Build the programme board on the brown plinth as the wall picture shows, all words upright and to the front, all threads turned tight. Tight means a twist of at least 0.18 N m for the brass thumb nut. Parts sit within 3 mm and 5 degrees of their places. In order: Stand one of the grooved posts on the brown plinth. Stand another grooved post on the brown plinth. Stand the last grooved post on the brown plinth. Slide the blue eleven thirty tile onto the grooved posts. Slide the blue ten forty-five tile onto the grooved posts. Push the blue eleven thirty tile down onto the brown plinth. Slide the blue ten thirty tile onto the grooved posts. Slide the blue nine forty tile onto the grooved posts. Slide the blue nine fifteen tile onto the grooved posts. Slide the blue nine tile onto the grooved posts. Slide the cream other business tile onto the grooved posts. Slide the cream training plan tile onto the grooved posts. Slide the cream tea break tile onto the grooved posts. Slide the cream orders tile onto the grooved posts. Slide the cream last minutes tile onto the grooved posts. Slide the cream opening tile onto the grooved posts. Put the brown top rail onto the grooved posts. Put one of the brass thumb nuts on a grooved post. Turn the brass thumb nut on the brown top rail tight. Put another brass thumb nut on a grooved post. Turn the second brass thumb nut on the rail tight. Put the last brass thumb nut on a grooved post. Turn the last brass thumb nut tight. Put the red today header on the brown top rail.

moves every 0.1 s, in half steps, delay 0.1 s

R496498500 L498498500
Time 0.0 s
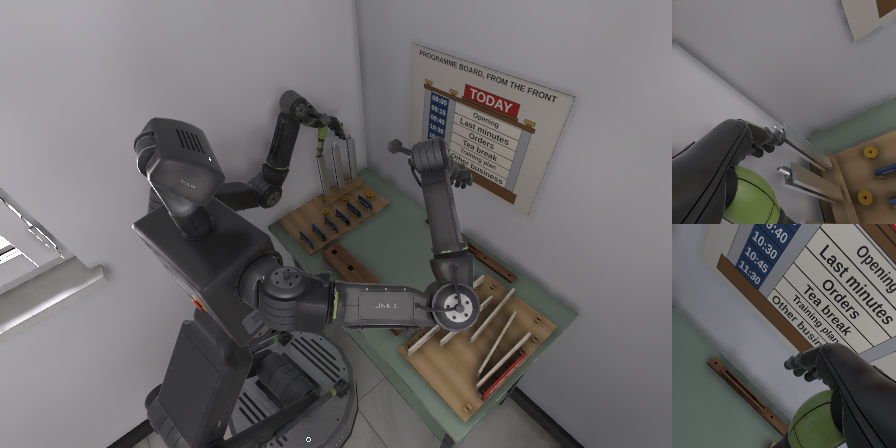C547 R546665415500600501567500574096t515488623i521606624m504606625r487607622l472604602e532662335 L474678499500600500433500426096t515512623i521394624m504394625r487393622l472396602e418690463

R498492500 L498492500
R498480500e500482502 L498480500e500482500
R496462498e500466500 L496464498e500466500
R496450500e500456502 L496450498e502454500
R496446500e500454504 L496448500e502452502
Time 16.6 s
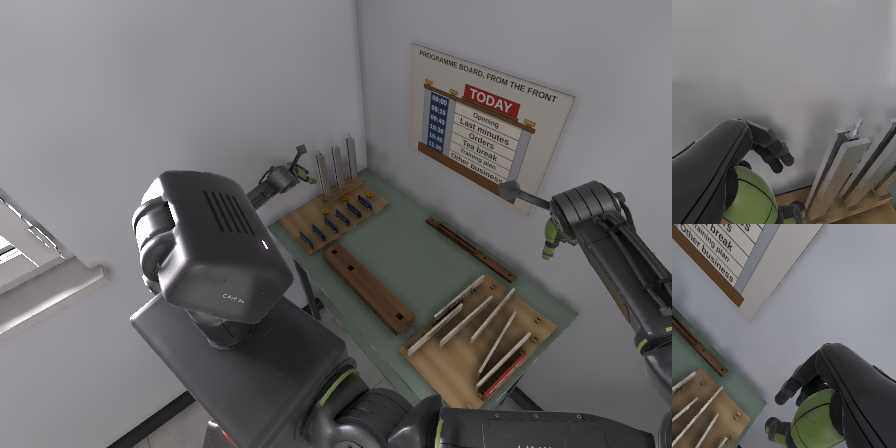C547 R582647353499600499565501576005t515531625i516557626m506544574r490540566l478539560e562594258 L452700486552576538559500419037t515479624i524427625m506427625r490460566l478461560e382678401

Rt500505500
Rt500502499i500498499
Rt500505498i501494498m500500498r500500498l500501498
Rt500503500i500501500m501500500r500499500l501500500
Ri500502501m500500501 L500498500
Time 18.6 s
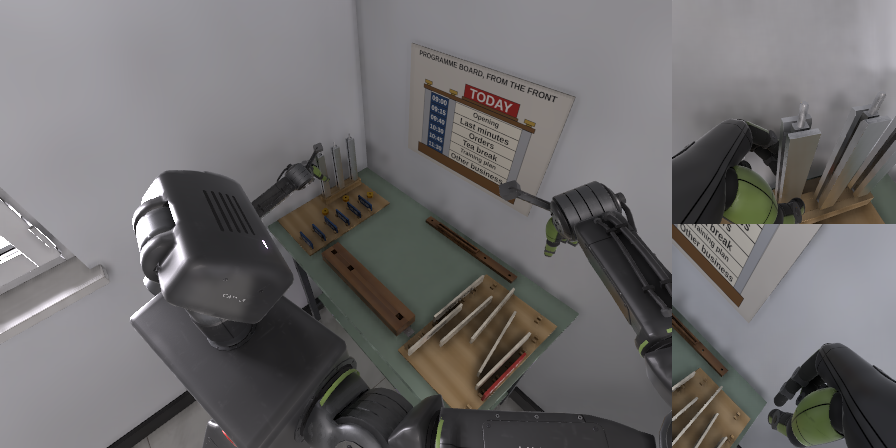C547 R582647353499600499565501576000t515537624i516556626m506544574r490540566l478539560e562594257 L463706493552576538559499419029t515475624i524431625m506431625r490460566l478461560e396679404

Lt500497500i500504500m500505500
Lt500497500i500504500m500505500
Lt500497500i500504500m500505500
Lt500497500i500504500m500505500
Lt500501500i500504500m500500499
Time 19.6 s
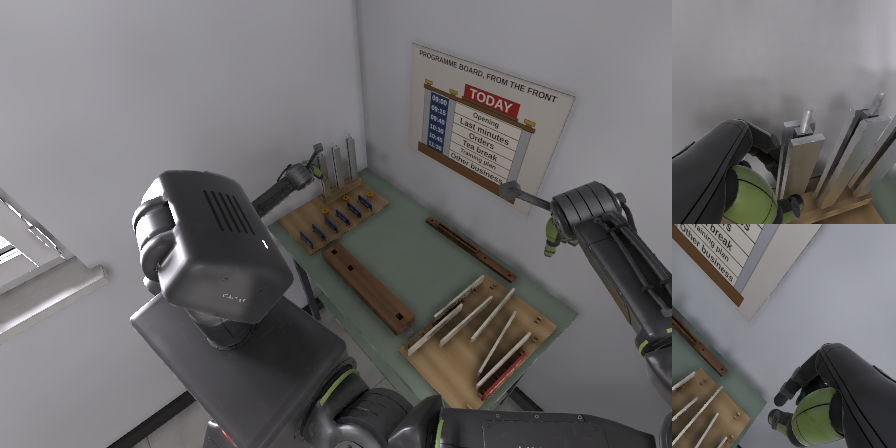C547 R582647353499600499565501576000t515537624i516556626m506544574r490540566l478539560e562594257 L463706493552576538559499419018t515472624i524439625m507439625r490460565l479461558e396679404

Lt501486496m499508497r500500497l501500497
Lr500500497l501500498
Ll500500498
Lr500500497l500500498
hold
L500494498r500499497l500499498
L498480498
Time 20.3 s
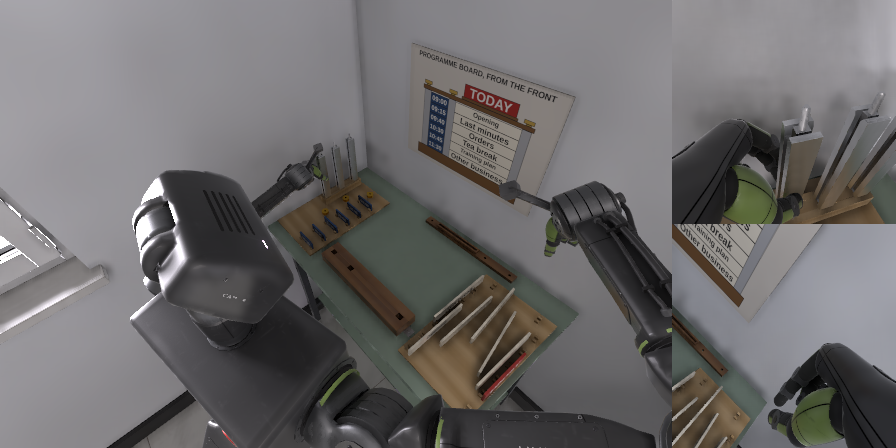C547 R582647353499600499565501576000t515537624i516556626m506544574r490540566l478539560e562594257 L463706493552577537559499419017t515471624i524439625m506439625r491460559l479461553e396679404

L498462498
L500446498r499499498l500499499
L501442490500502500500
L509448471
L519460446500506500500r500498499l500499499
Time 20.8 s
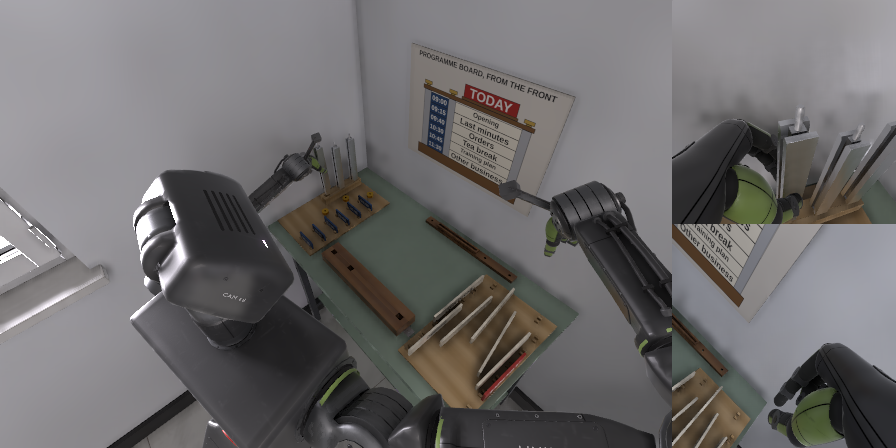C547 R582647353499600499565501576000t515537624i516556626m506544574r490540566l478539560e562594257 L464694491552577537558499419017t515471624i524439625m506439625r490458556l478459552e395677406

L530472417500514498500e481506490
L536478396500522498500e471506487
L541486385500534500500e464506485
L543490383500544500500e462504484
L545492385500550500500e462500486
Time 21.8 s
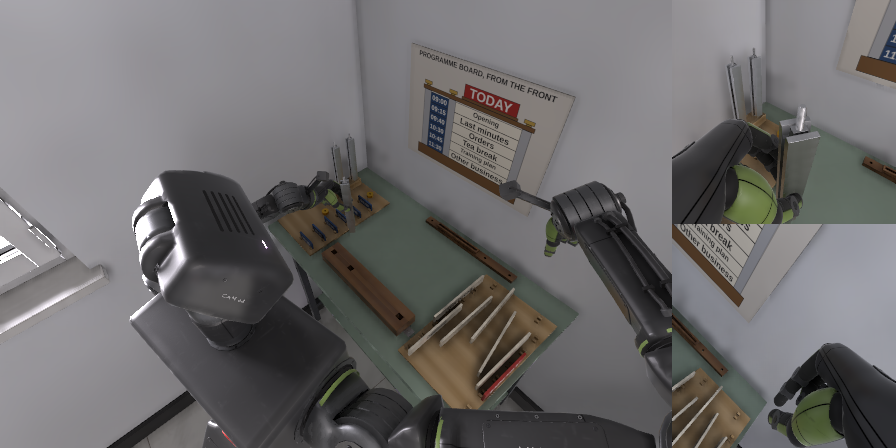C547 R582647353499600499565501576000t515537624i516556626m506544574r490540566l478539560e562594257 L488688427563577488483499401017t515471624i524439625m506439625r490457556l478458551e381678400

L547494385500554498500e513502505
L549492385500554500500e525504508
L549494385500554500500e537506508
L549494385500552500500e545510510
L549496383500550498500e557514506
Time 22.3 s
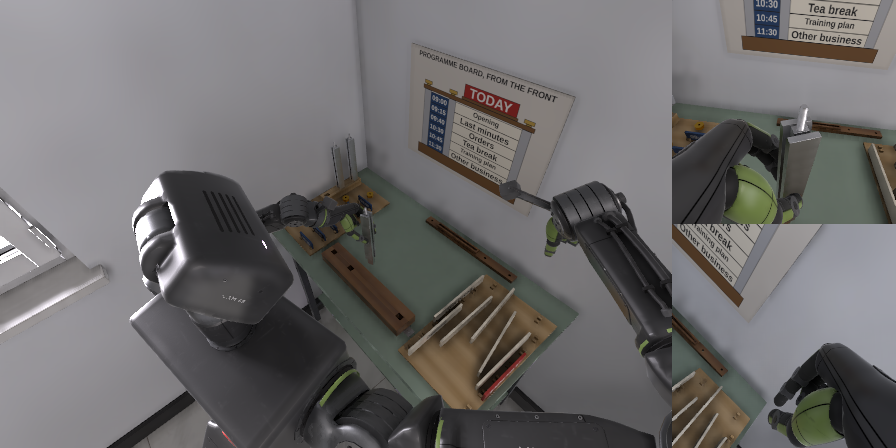C547 R582647353499600499565501576000t515537624i516556626m506544574r490540566l478539560e562594258 L501687394551576460438499421017t515471624i524439625m507439625r490457556l478458551e389679402

L549498383500548498500e565516504
L547502387500538500500
L542508397500528500500
R498498498 L530518421498516500500
L519526448500506500500
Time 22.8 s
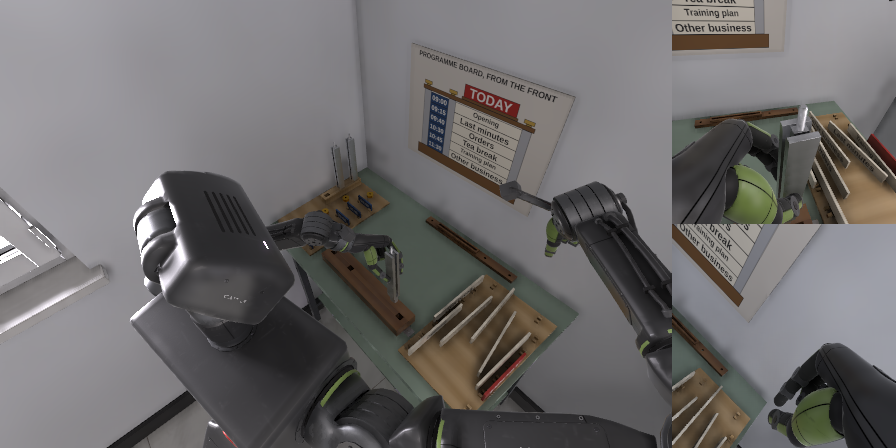C547 R583647353499600499565501576000t515537624i516556626m506544574r490540566l478539560e562594257 L511690369538576448420499440017t515471624i524439625m507439625r490457556l478458551e406686400

L507530473500502500500
L501530492
L498518500
hold
hold
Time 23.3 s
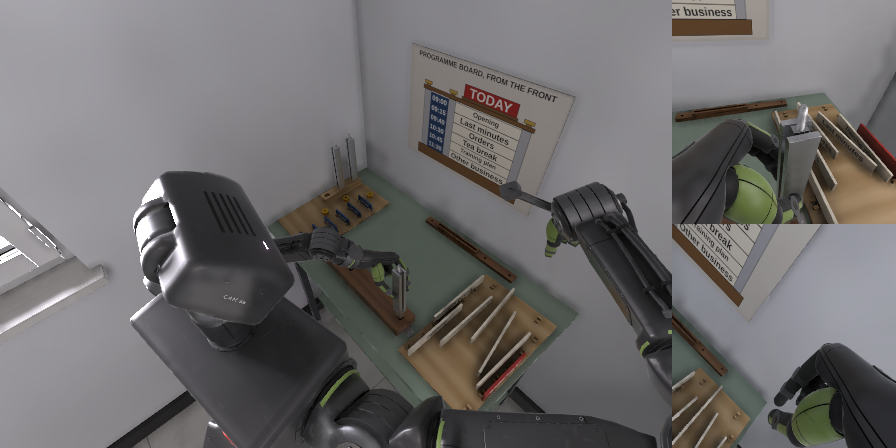C547 R582647353499600499565501576000t515537624i516556626m506544574r490540566l478539560e562594257 L513696365538576447419499441017t515471624i524439625m507439625r490457556l478458551e406689396

hold
hold
hold
L496496502
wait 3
L500504500t502487497i499505499m499510496
L502510500500500502500
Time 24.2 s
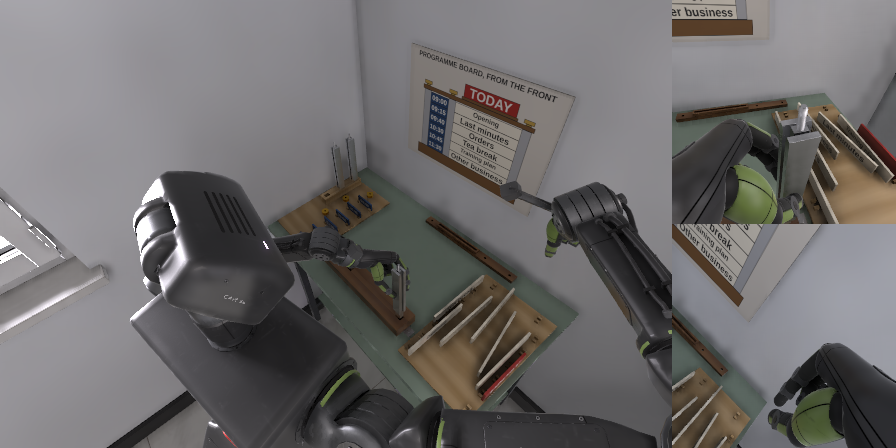C547 R582647353499600499565501576000t515537624i516556626m506544574r490540566l478539560e562594257 L513696366538576447419499441017t515471624i524439625m507439625r490457556l478458551e406689396

L500510500
L500506502500498502500
L498508500
L498512498
L496522500
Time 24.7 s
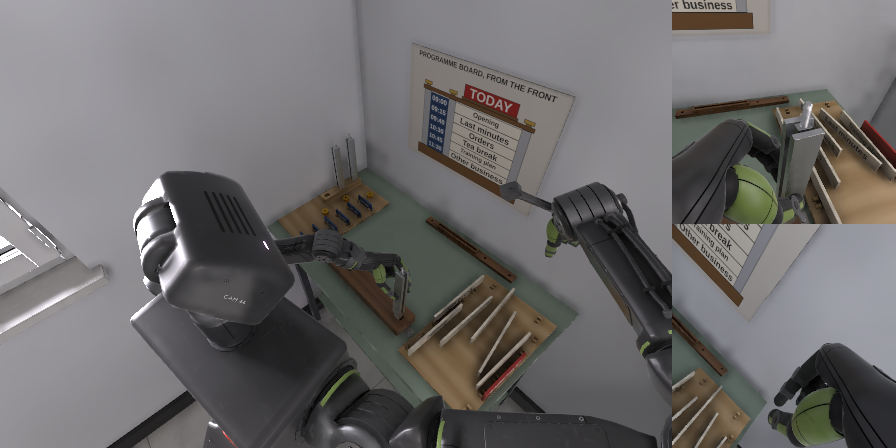C547 R582647353499600499565501576000t515537624i516556626m506544574r490540566l478539560e562594257 L513699366537577448420498440017t517472624i524439625m506440625r490457556l478458551e407690395

L496532500t499486496m500508496
L496536498
L496530498t497486496
L496522498
hold
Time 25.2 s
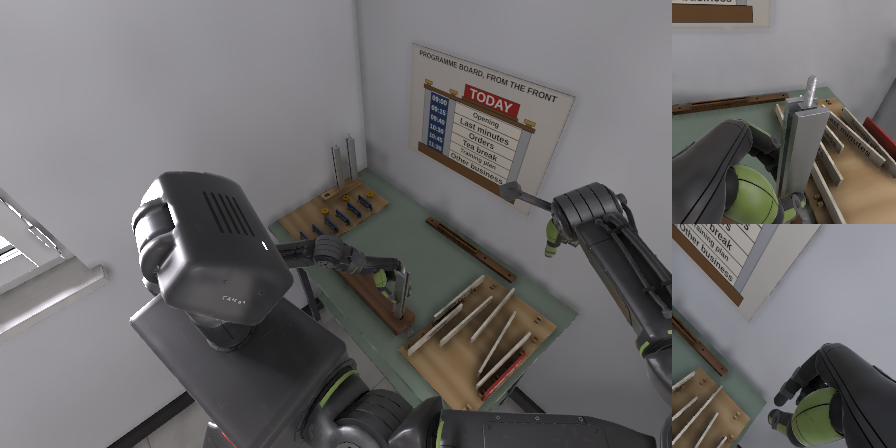C547 R582647353499600499565501576000t515537624i516556626m506544574r490540566l478539560e562594258 L514704366538576448420499440017t518471624i524439625m507440624r490457556l478458551e405691394

Lt496487496m499507497
hold
hold
L494508499500502502500t495487496
L494502499500506502500
L492492499500508500500
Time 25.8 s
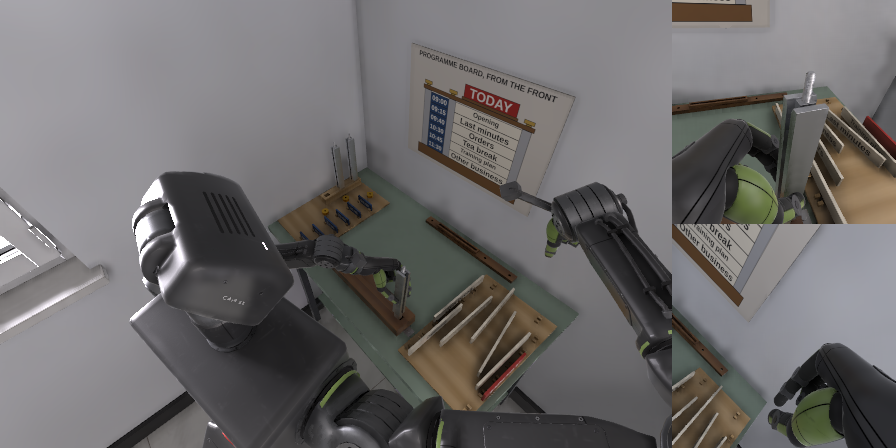C547 R582647353499600499565501576000t515537624i516556626m506544574r490540566l478539560e562594258 L513704366537576447419499442017t517472624i524439625m506440624r490457556l478458551e405690395

L492484499500510498500
L494480499500508496500
L496482498500506498500
L496488498
hold
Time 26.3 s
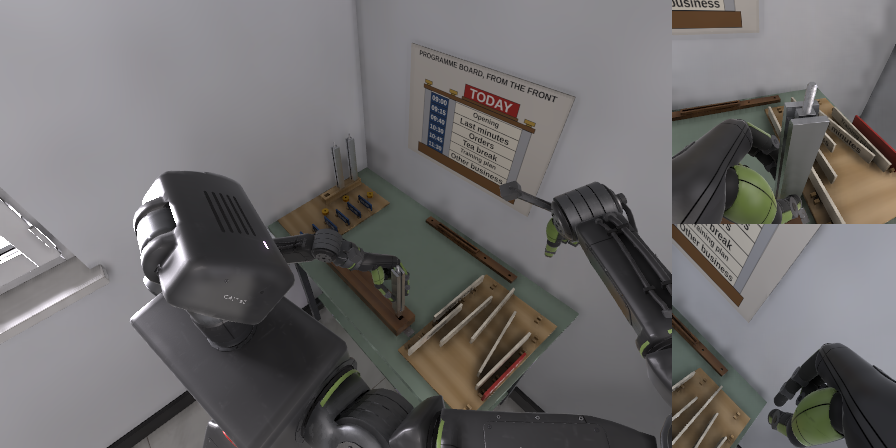C547 R582647353499600499565501576000t515537624i516556626m506544574r490540566l478539560e562594257 L512701365534576445415499447017t513472624i523440625m506439625r490457556l478458551e404688397

Lt501486497
L498498500
hold
hold
hold
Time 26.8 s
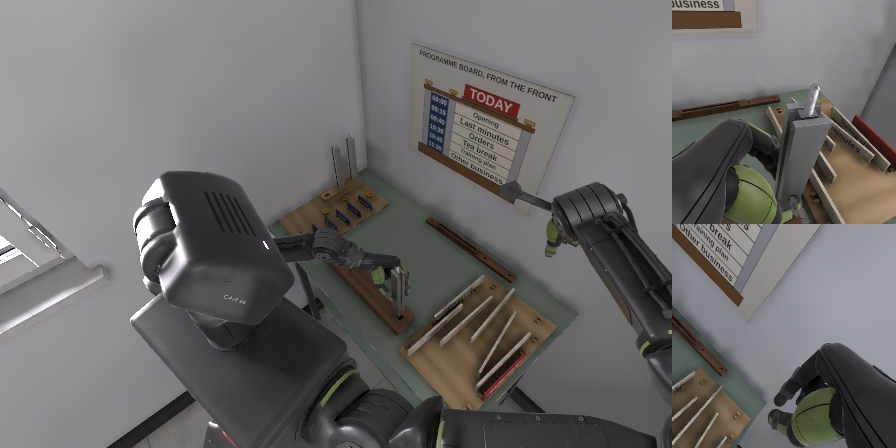C547 R582647353499600499565501576000t515537624i516556626m506544574r490540566l478539560e562594257 L513701365534576445415499447018t514472624i523440625m506439625r490457556l478458551e404688397

L498498498
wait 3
L498500500498496500500
L500502500496492500500
L500502500496488500500t502486496m500509496
L500504500496486502500
L500504500496488502500
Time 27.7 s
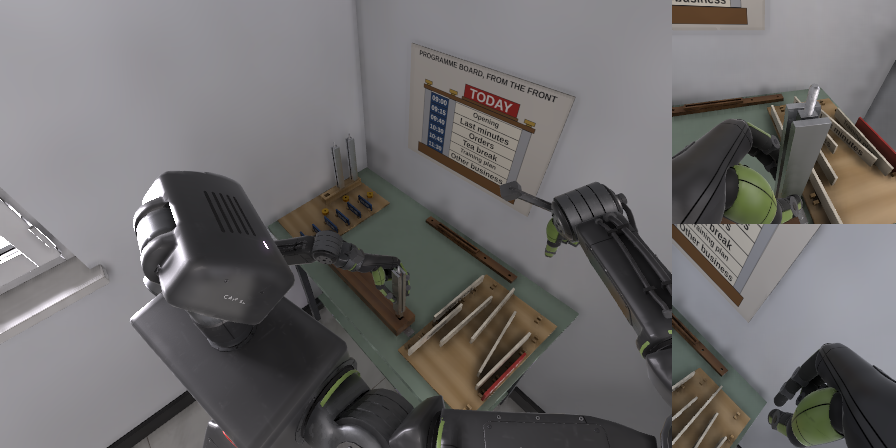C547 R582647353499600499565501576000t515537624i516556626m506544574r490540566l478539560e562594257 L513702365537575445419497441018t514472624i523440625m506439625r490457556l478458551e405691394

L500502500498492500500
L498500500498496500500
L498498500500498500500
hold
L498498500500500500500
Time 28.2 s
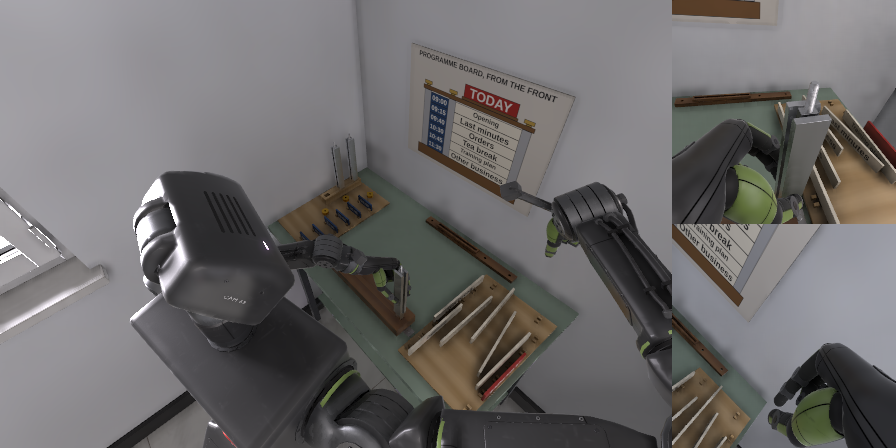C547 R582647353499600499565501576000t515537624i516556626m506544574r490540566l478539560e562594257 L514703365540574446422496437017t515472624i523439625m506439625r490457556l478458551e405692393

hold
L496496498502502500500
L496496498502504500500
hold
hold
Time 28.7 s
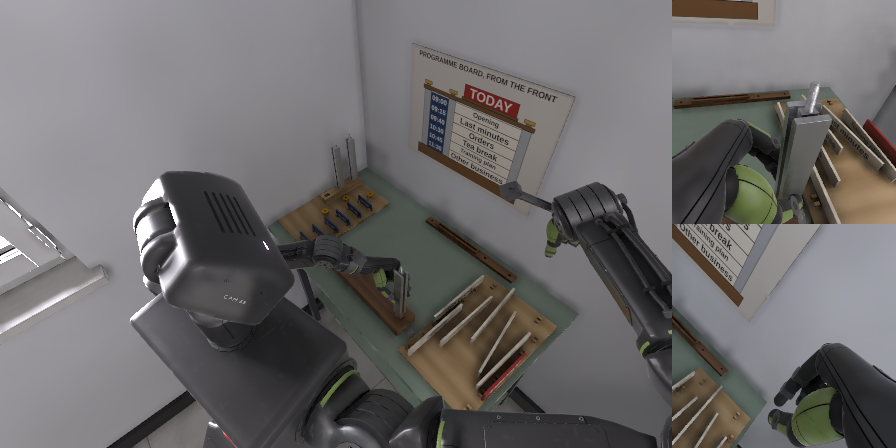C547 R582647353499600499565501576000t515537624i516556626m506544574r490540566l478539560e562594257 L513703365538575446421496438017t515472624i523439625m506439625r490457556l478458551e405691393

hold
L496498500502500498500
L496500500502500496500
L496506500
L496510502
L496518500
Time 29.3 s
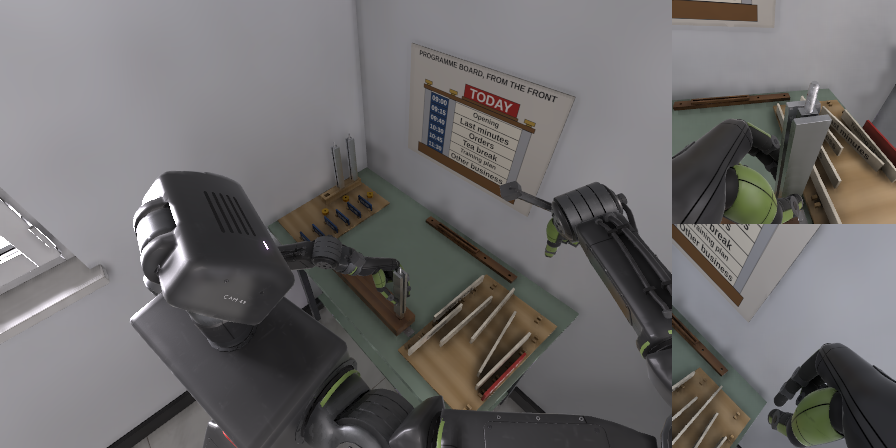C547 R582647353499600499565501576000t515537624i516556626m506544574r490540566l478539560e562594257 L513704366540575446421498438017t515472624i523439625m506439625r490457556l478458551e403692393

L498524500
L498526500
L498520500
L496510498
L498502498
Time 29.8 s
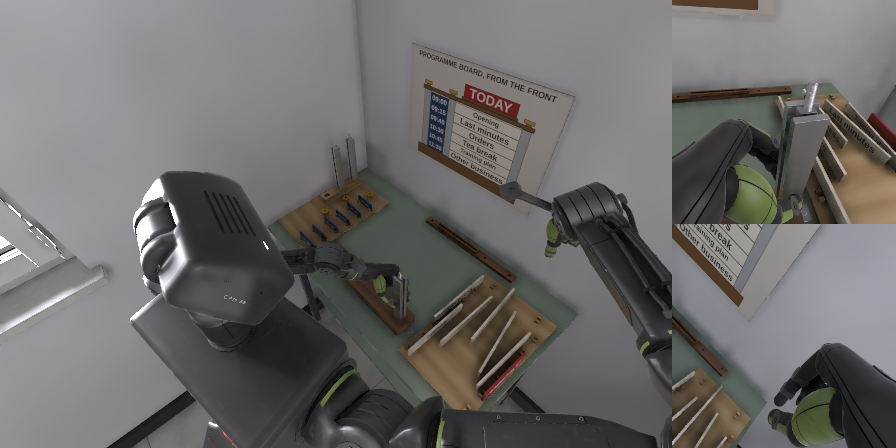C547 R582647353499600499565501576000t515537624i516556626m506544574r490540566l478539560e562594257 L513710365540574446421498438017t515472624i523439625m506439625r490457556l478458551e402693391

hold
hold
Lt501489498i499503499m500506498
Lt500496499i500501499m500502499
Lt500501500i500499500m500499500
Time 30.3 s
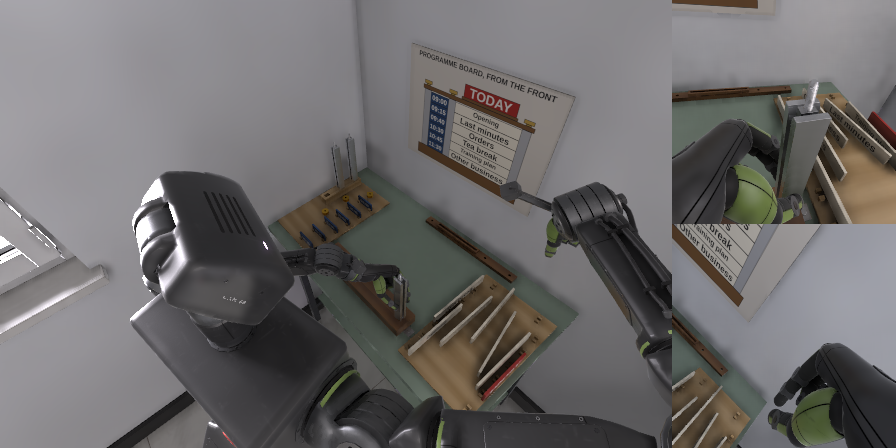C547 R582647353499600499565501576000t515537624i516556626m506544574r490540566l478539560e562594257 L513710365540574446421498438019t515472625i523439625m507439625r490457556l478458551e402693391

Lt500503500i500497500m500497500
Lt500505500i500495500m500495500
Lt500508499i500490500m500490500r500502504l500502504
Lt500504499l500501503
Lt500502500r500502507l501502506
L496498502r500500504l500500503e499494508
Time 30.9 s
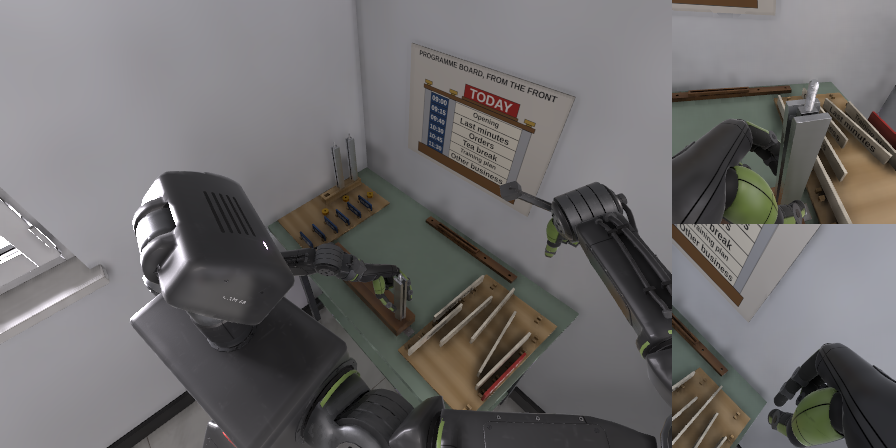C547 R582647353499600499565501576000t515537624i516556626m506544574r490540566l478539560e562594257 L513710365540574446421498438036t515479624i524429625m507428625r490459559l478460554e402693391

L489492511t500499500r500500504l500500503
L480484524t500499500l500500502
L469474535r500500502
L461470548r500500502
L451470569500494500500l501500501
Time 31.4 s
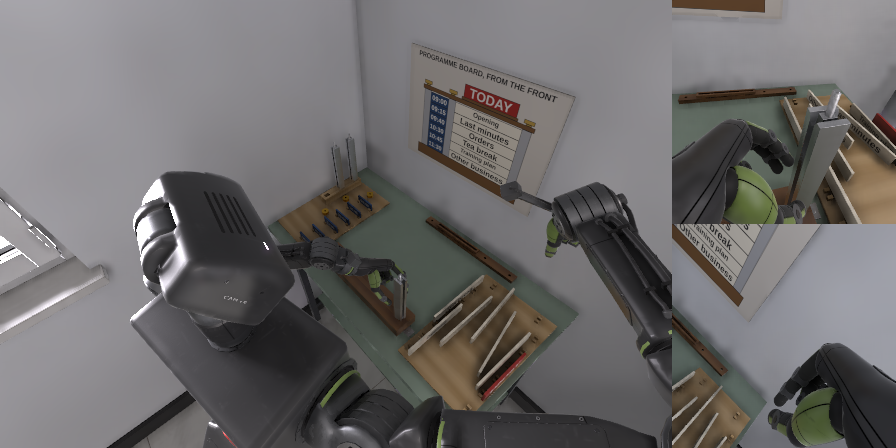C547 R582647353499600499565501576000t515537624i516556626m506544574r490540566l478539560e562594257 L508706373540575447421498438036t515479624i524428625m507428625r490459565l478460558e395687396

L442472586500486500500r500501501
L439484598500474500500
L440492606500462500500t500501500i500499500m500499500l500501501
L441496610500452500500
L443496610502446500500e450480487
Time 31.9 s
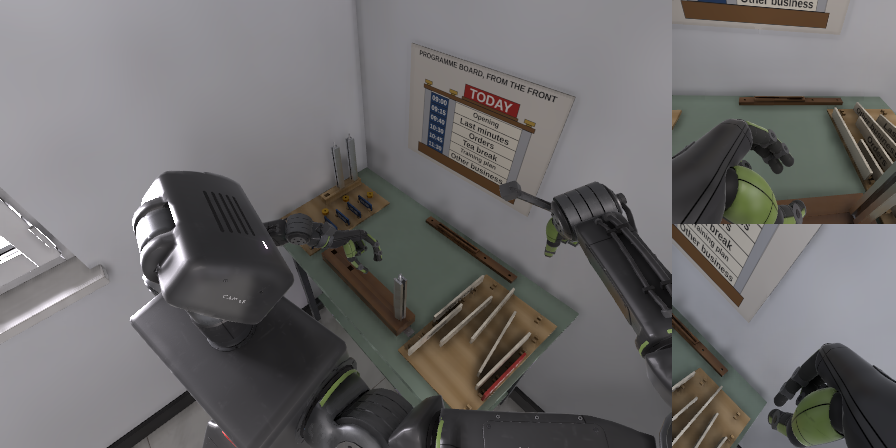C547 R582647353499600499565501576000t515537624i516556626m506544574r490540566l478539560e562594257 L494702398551575457438497422037t515479624i524427625m507427625r490460566l479461560e377677398

L445494610502446500500
L447492612500446500500
L447492612500444500500
L447490612502444502500
L449488610500444502500
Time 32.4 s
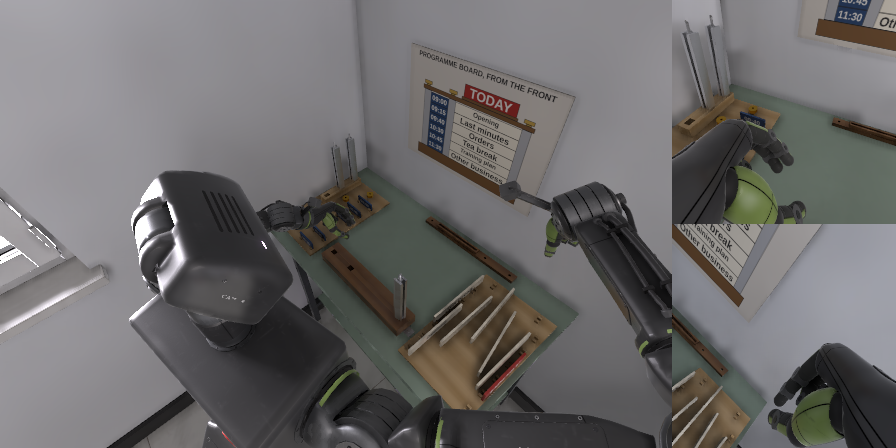C547 R582647353499600499565501576000t515537624i516556626m506544574r490540566l478539560e562594258 L479700433565575491489498401038t515479624i524427625m507427625r490460566l479461560e370676395

L451488611500444500500e520512504
L453486611502444500500e531512511
L455486611502446502500
L459488613500448502500
L463488614500450502500
